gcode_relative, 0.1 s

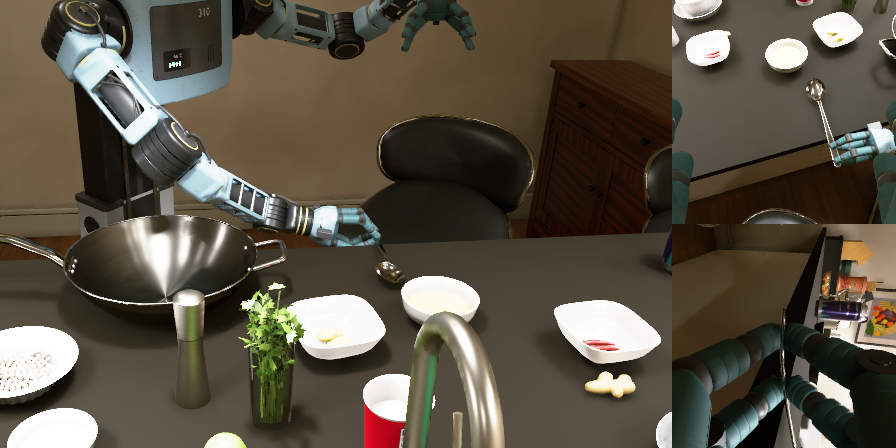R 500 140 2, 77 61 -19, 12 15 98, 0, tips 19 -7 130, 19 5 130, -19 7 131, -19 -6 130. L 523 307 394, 45 -70 -55, -87 -49 -8, 112, tips 19 66 131, 19 -66 131, -19 -66 131, -19 66 131. Camera 1180 -1054 671, -49 76 -43, 83 56 5

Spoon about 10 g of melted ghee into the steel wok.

T1 G91 G1 X-0.5 Y-0.8 Z4.1
